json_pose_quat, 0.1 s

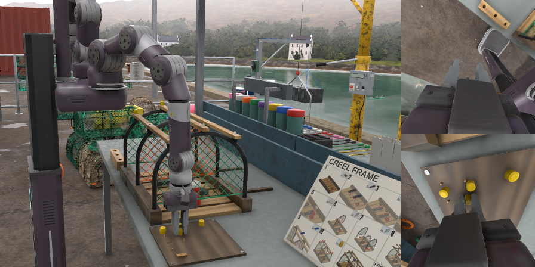R 207 -496 26, -1 0 -100, 100 -5 -1, 17. L 36 469 470, 0 1 -100, 25 -97 -1, 40. Base. Camera -241 -1592 591, 41 88 -21, 91 -42 2
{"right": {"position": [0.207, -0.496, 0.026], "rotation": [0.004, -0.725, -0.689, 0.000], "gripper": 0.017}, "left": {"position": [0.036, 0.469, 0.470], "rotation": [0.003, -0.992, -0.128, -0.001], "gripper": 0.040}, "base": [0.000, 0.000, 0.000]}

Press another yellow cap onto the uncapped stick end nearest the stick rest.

{"right": {"position": [0.208, -0.497, 0.041], "gripper": 0.000}, "left": {"position": [0.036, 0.468, 0.470], "rotation": [0.002, -0.992, -0.128, -0.001]}}
